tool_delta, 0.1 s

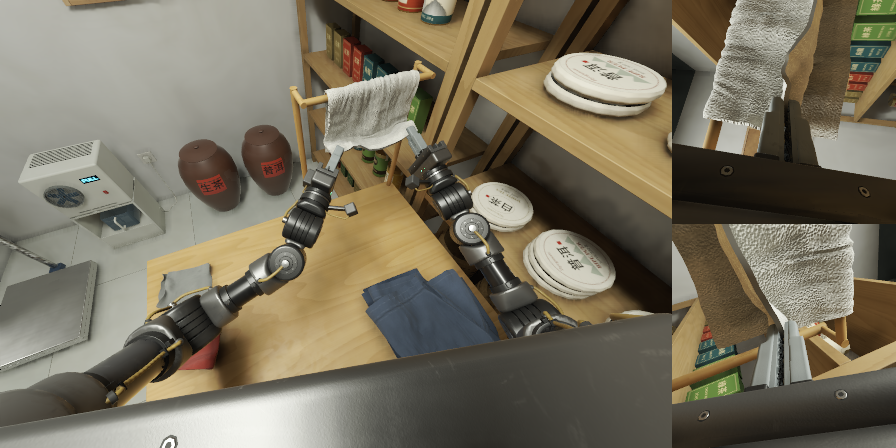R 194 384 568, -41 -34 84, 14 -94 -32, 3. L 6 388 492, 37 -26 89, -14 93 33, 3. Base. Head -9 54. Camera 1523, 0 81 58, 100 0 0

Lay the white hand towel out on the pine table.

R502529501513500500497 L495468500489502490497 B500500500 E499500
